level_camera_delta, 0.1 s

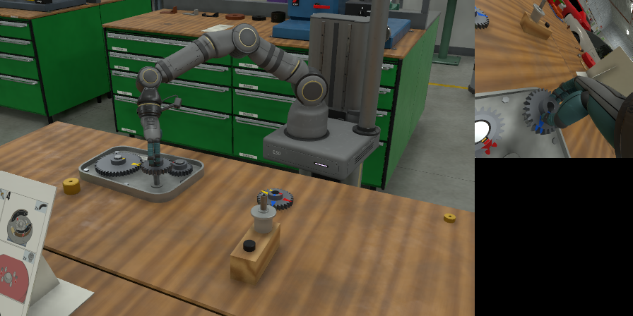R -222 577 1190, 1 100 0, 8 0 -100, 28, tips 11 20 104, 17 61 105, 3 59 105. Base. Camera 669, 0 43 90, 100 1 0

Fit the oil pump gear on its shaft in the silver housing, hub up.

R494501502500499501485t503528490i499481494m501491497 B500500500
